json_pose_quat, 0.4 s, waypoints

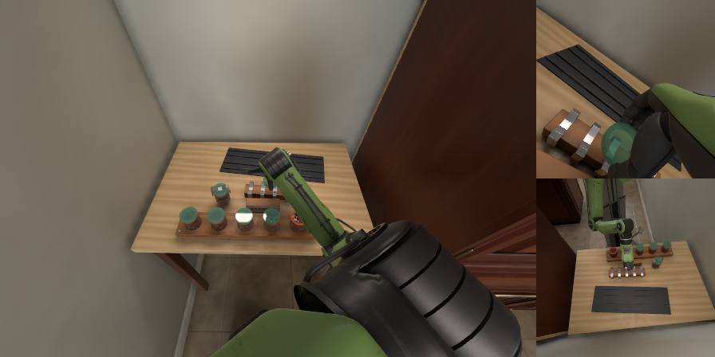R 491 -318 125, 0 0 -100, 79 -61 0, 52, tips 14 13 124, 24 80 125, 6 80 125, -10 43 56. Base. Camera 113 -44 698, 52 -36 -77, -57 -82 0
{"arm": {"position": [0.491, -0.318, 0.125], "rotation": [0.001, 0.897, 0.441, -0.003], "gripper": 0.052, "thumb": [0.014, 0.013, 0.124], "index": [0.024, 0.080, 0.125], "middle": [0.006, 0.080, 0.125], "ring": [-0.010, 0.043, 0.056]}, "base": [0.000, 0.000, 0.000]}

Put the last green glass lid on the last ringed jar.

{"arm": {"position": [0.485, -0.284, 0.128], "rotation": [-0.003, 0.870, 0.494, -0.004], "gripper": 0.037, "thumb": [0.016, 0.028, 0.123], "index": [0.024, 0.072, 0.124], "middle": [0.006, 0.072, 0.123]}}
